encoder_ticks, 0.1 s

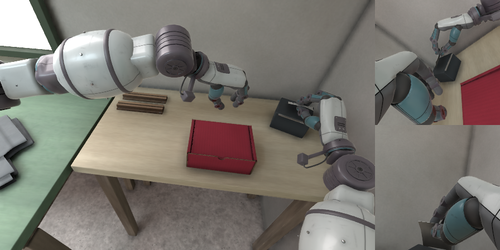R joints 33 20 6 89 105 -22 -67, 844 -343 144, 81 39 -43, 49 -7 87, 0, tips 20 48 153, 30 63 153, 6 67 153. L joints 76 26 -66 103 38 -53 11, 743 -120 156, 34 -9 -94, -51 82 -26, 24, tips 21 -36 153, 30 -80 154, 6 -81 154. Torso joints 495. Base. Camera 251 -167 522, 67 24 -70, 37 -93 3
2419,2277,2119,3059,3241,1800,1286,0,20,48,153,30,63,153,6,67,153,2914,2347,1296,3221,2480,1444,2174,24,21,-36,153,30,-80,154,6,-81,154,495,0,0,2048

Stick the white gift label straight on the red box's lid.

2399,2337,2072,3121,3189,1855,1407,0,22,59,150,29,59,151,6,65,153,2913,2347,1296,3220,2480,1445,2173,24,22,-36,154,30,-80,154,6,-81,154,495,0,0,2048
